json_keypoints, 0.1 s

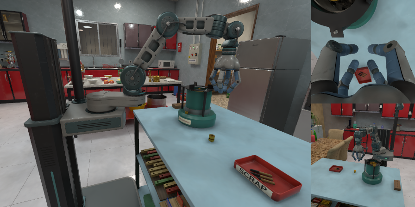R 628 -198 238, 0 0 -100, 51 -86 0, 38, tips 0 -29 157, 28 0 157, 0 28 157, -29 0 157. Base. Camera 72 -758 374, 33 90 -29, 94 -34 2
{"arm": {"points": [628.3, -198.5, 358.4, 613.5, -173.2, 238.5, 643.0, -223.2, 238.3], "thumb": [0.0, -28.8, 157.1], "index": [28.3, 0.0, 157.4], "middle": [0.0, 28.2, 157.1], "ring": [-28.8, 0.0, 157.5]}, "base": [0.0, 0.0, 0.000]}

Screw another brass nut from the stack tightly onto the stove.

{"arm": {"points": [603.2, -220.7, 316.3, 580.7, -201.9, 196.4, 625.4, -238.7, 196.2], "thumb": [0.0, -28.9, 157.1], "index": [28.4, 0.0, 157.4], "middle": [0.0, 28.0, 157.0], "ring": [-28.1, 0.0, 157.6]}}
